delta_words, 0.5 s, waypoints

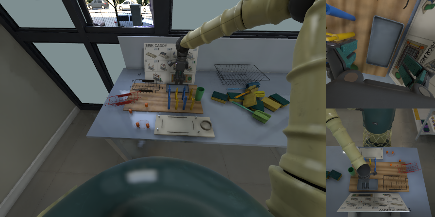R 114 469 681, 0 100 -1, 9 1 100, 112. Camera 574, 0 76 65, 100 0 0

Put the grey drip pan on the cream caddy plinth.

R right 1 down 82 away 6 ccw 2
